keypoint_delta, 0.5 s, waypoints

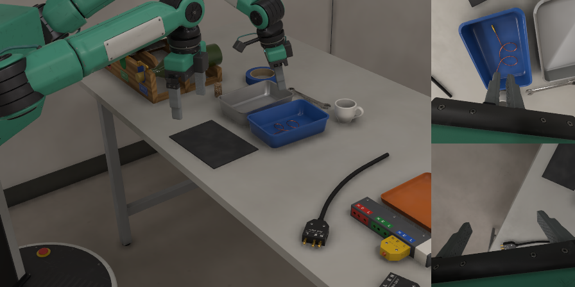R -88 604 1203, 0 100 0, 39 0 92, 110. L 140 734 1539, 18 98 0, -8 1 100, 11. Camera 882, -3 51 86, 100 5 0

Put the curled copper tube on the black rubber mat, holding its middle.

R499500500501500500501499500 L520511489505499501509498501
